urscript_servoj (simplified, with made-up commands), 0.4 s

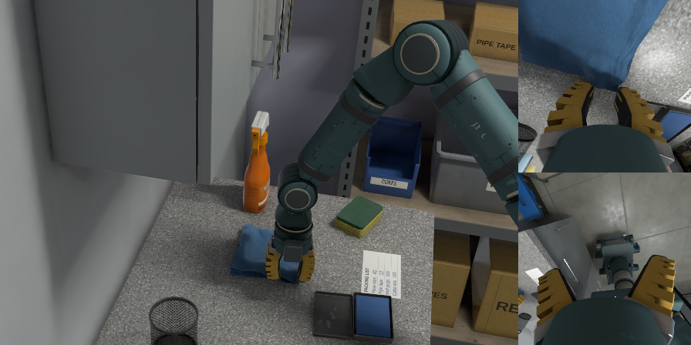R joints -43 37 -9 104 -14 52 44, 459 75 248, 0 0 -100, 0 -100 0, 87. L joints 42 35 -43 110 -144 -27 92, 169 620 35, -5 0 -100, 29 -96 -1, 32. Torso joints 185. Camera -905 384 1058, 78 22 -59, 31 -95 5
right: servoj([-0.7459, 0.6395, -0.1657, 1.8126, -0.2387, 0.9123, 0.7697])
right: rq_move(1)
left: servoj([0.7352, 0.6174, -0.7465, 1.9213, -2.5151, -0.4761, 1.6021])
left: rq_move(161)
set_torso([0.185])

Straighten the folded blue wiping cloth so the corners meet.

left: servoj([0.7678, 0.6547, -0.7104, 1.9064, -2.4774, -0.4518, 1.5745])
left: rq_move(167)
